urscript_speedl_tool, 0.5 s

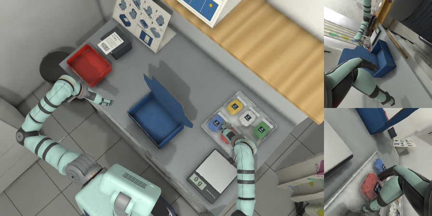R 268 1493 357, 19 96 18, -61 -2 79, 73, tips 12 -3 105, 18 82 106, 4 82 105. L -315 1349 496, 17 93 31, -90 2 43, 76, tips 12 5 105, 18 -84 106, 3 -84 105. Base. Camera 1511, -3 95 32, 100 3 0

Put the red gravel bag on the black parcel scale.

speedl(in_tool([0.001, 0.000, -0.001, 0.00, 0.00, 0.00]), a=5) # right
rq_move(61) # right
set_thumb([0.000, 0.014, 0.000]) # right
set_index([0.000, -0.011, -0.002]) # right
set_middle([0.000, -0.016, 0.000]) # right
speedl(in_tool([0.000, 0.000, 0.000, 0.00, 0.00, 0.00]), a=5) # left
rq_move(16) # left
set_thumb([0.000, 0.000, 0.000]) # left
set_index([0.000, 0.000, 0.000]) # left
set_middle([0.000, 0.000, 0.000]) # left
set_base([0.000, 0.000, 0.000])
